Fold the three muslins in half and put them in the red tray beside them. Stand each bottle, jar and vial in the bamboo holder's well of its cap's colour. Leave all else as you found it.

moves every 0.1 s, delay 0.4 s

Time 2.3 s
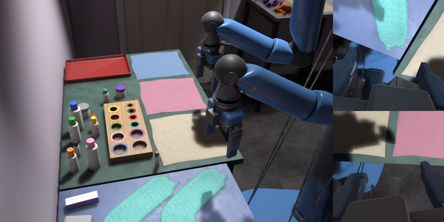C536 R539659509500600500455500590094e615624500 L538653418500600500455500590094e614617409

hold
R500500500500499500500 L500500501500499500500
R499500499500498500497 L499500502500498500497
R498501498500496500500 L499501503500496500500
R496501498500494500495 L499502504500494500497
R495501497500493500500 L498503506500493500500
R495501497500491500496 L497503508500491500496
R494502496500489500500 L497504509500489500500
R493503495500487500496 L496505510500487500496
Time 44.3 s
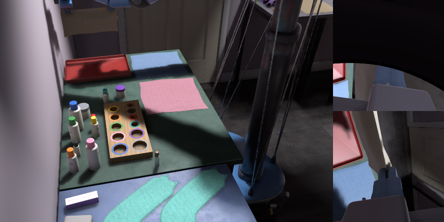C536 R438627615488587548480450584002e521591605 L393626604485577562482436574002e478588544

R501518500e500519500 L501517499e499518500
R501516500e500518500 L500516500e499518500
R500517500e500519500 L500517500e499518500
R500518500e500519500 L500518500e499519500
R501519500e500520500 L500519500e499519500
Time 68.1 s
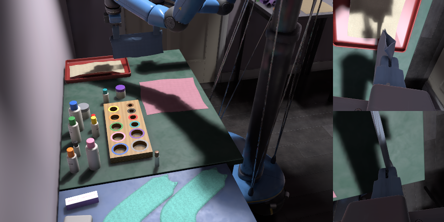C536 R488654613497599513478487597002e565620617 L442654602497598520478480595002e510612548

R478487501506500501500 L477487500507500502500
R478487500506499502500 L477488500507500502500
R477488500505499502500 L476487501507500502500
R478487501505500501500 L477487501506500502500
R478486501505500501500 L477486501506500502500
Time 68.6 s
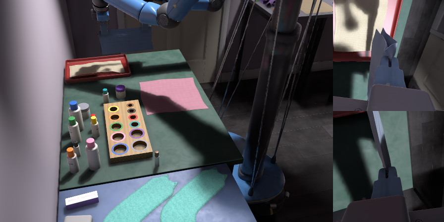C536 R475648613495597523478477595002e553615614 L429648602493594533478466591002e503608547

R478486501505500501500 L478486500506500502500
R479486500505500501500 L478485500506499502500
R479485500505500502500 L478485500506499502500
R480485500505500502500 L479485500506500502500
R481485500504500501500 L480485500506500501500
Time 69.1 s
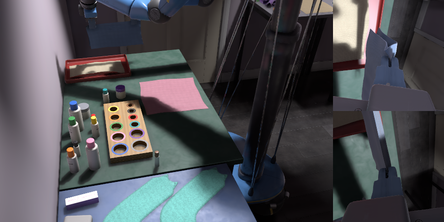C536 R462641614492594532478467592002e542608611 L416641602491589544479455587002e494602546

R482486501504500501500 L481486500505500501500
R484487501504500501500 L483486500504500502500
R485488500504500501500 L485487500504500502500
R487489500503500501500 L486488500504499501500
R489490500503500501500 L488489500504499501500
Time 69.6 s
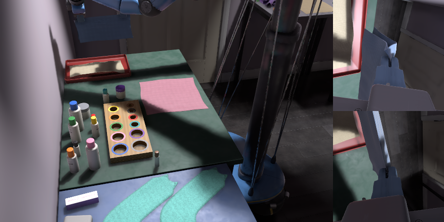C536 R451633614490591540479459589002e532600608 L405633603488583554480445581002e486595545

R490491500 L489491500503500501500
R492492500502500500500 L490492500502500501500
R493493501502500500500 L492493500502500501500
R495495501502500501500 L494495500
R497496500 L496495500501500501500
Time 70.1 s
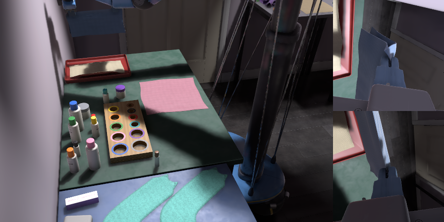C536 R442626614489588545479453586002e525592606 L396627603487579560481439577002e480589544

R498497500 L497496500
R499499500501501500500
hold
R501500500
hold
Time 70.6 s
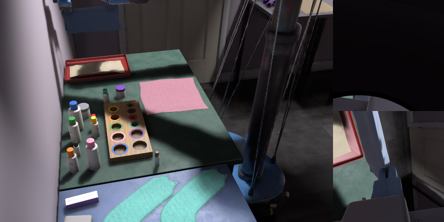C536 R438623614488587548480451584002e522588605 L392624603486577562482436575002e477584544

hold
L500499500
hold
R501501500 L500500500
R501505500e500505500 L500505500e500505499
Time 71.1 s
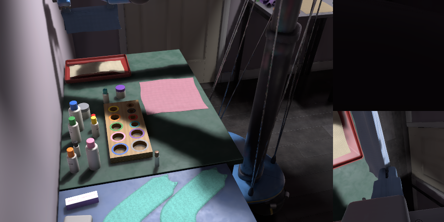C536 R438623614488587549480450584002e521587604 L392623603486577562482436575002e477584544

R501511500e500512500 L500512499e500513499
R501518500e500519500 L500518499e500519499
R500523500e501521500 L499523500e500521499
R500526500e501522500 L499526500e500521500
R501523500e501521500 L500523500e500521500
R501520500e500520500 L500519500e500520500
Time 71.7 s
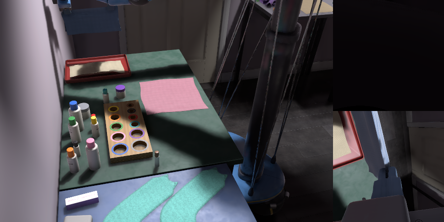C536 R438625614488587549480450584002e521590604 L392626603486577562482436575002e477586544

R501519500e500520500 L500518500e500520500
R501519500e500520500 L500518500e500521500
R501520500e500521500 L500520500e500521499
R500519500e500520500 L499519500e500521499
R500520500e500521500 L499520500e500521499
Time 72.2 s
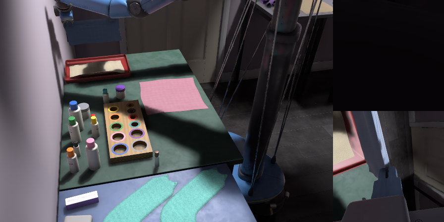C536 R438638614488587549480450584002e521601604 L392639603486577562482436575002e477598544

R501520500e500521500 L500520500e500521499
R501520500e500520500 L500519500e500521499
R501515500e499519500 L500514500e500520499
R500509500e499515500 L500508499e500516499
hold
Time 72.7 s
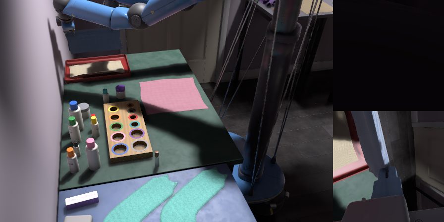C536 R438650614488587549480450584002e521613604 L392650603486577562482436575002e477609544

R501499500
hold
hold
hold
hold
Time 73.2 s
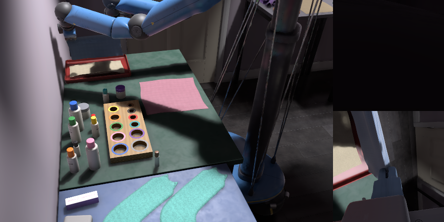C536 R438657614488587549480450584002e521621604 L392657603486577562482436575002e477618544

hold
hold
hold
hold
R501501500500499500500 L499500500501499500500
